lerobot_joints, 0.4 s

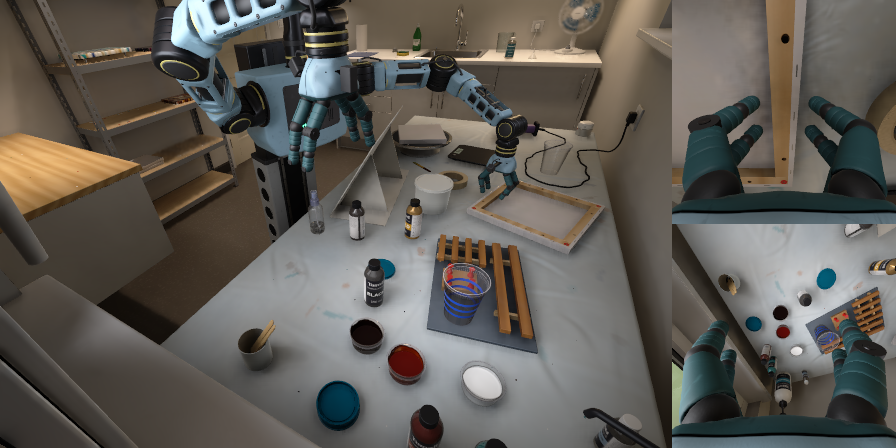R joints 139 33 -126 66 128 -101 -65, 524 -262 408, 0 0 -100, 0 100 0, 112, tips 19 -66 131, 19 66 131, -19 66 131, -19 -66 131. L joints 95 61 -122 71 102 -64 8, 507 456 31, 0 0 -100, -100 -1 0, 50, tips 19 33 131, 19 -33 131, -19 -33 131, -19 33 131. Torso joints 644. Base. Camera 911 -574 602, -64 51 -57, 65 76 -6
{"right_j1.pos": 138.5, "right_j2.pos": 32.9, "right_j3.pos": -125.8, "right_j4.pos": 66.4, "right_j5.pos": 127.7, "right_j6.pos": -101.4, "right_j7.pos": -65.4, "right_grip.pos": 100, "right_thumb_x.pos": 18.6, "right_thumb_y.pos": -65.8, "right_thumb_z.pos": 131.2, "right_index_x.pos": 18.6, "right_index_y.pos": 65.7, "right_index_z.pos": 131.2, "right_middle_x.pos": -18.6, "right_middle_y.pos": 65.7, "right_middle_z.pos": 131.2, "right_ring_x.pos": -18.6, "right_ring_y.pos": -65.7, "right_ring_z.pos": 131.2, "left_j1.pos": 94.6, "left_j2.pos": 60.6, "left_j3.pos": -122.1, "left_j4.pos": 71.0, "left_j5.pos": 102.4, "left_j6.pos": -64.2, "left_j7.pos": 7.6, "left_grip.pos": 45, "left_thumb_x.pos": 18.6, "left_thumb_y.pos": 33.3, "left_thumb_z.pos": 131.4, "left_index_x.pos": 18.6, "left_index_y.pos": -32.9, "left_index_z.pos": 131.1, "left_middle_x.pos": -18.6, "left_middle_y.pos": -32.9, "left_middle_z.pos": 131.1, "left_ring_x.pos": -18.6, "left_ring_y.pos": 33.0, "left_ring_z.pos": 131.1, "t1.pos": 643.6, "forward.pos": 0.0, "left.pos": 0.0, "turn_left.pos": 0.0}

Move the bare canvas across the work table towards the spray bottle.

{"right_j1.pos": 138.5, "right_j2.pos": 32.9, "right_j3.pos": -125.8, "right_j4.pos": 66.5, "right_j5.pos": 127.7, "right_j6.pos": -101.4, "right_j7.pos": -65.4, "right_grip.pos": 100, "right_thumb_x.pos": 18.6, "right_thumb_y.pos": -65.8, "right_thumb_z.pos": 131.2, "right_index_x.pos": 18.6, "right_index_y.pos": 65.7, "right_index_z.pos": 131.2, "right_middle_x.pos": -18.6, "right_middle_y.pos": 65.7, "right_middle_z.pos": 131.2, "right_ring_x.pos": -18.6, "right_ring_y.pos": -65.7, "right_ring_z.pos": 131.2, "left_j1.pos": 92.7, "left_j2.pos": 59.9, "left_j3.pos": -121.9, "left_j4.pos": 70.1, "left_j5.pos": 102.5, "left_j6.pos": -62.5, "left_j7.pos": 7.4, "left_grip.pos": 45, "left_thumb_x.pos": 18.6, "left_thumb_y.pos": 32.9, "left_thumb_z.pos": 131.5, "left_index_x.pos": 18.6, "left_index_y.pos": -33.5, "left_index_z.pos": 131.5, "left_middle_x.pos": -18.6, "left_middle_y.pos": -33.5, "left_middle_z.pos": 131.5, "left_ring_x.pos": -18.6, "left_ring_y.pos": 33.5, "left_ring_z.pos": 131.5, "t1.pos": 643.6, "forward.pos": -0.1, "left.pos": 0.0, "turn_left.pos": 0.0}
